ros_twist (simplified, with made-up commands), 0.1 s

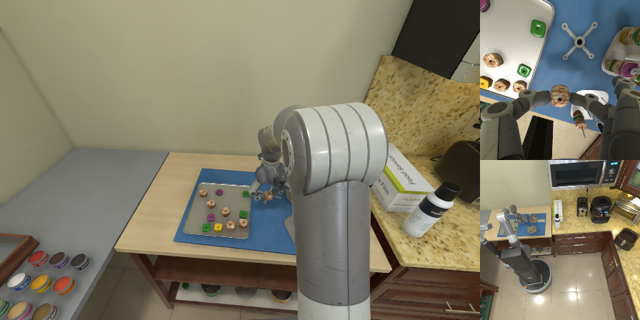R 570 18 128, 2 -4 -100, 23 -97 4, 30, tips 0 -28 158, 30 102 173, 0 25 160, -30 102 173. Base. Head -2 39. Camera 26 153 753, 78 -3 -63, -4 -100 0

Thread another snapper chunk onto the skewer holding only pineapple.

twist: {linear: {x: -0.099, y: -0.162, z: 0.115}, angular: {x: -0.07, y: 0.00, z: 0.59}}
gripper: {position: 0.015}
thumb: {thumb_x: 0.000, thumb_y: 0.000, thumb_z: 0.000}
index: {index_x: 0.000, index_y: -0.015, index_z: 0.012}
middle: {middle_x: 0.000, middle_y: 0.000, middle_z: 0.000}
ring: {ring_x: 0.000, ring_y: 0.000, ring_z: 0.000}
cmd_vel: {linear: {x: 0.000, y: 0.000}, angular: {z: 0.00}}
head: {pan: 0.00, tilt: 0.00}
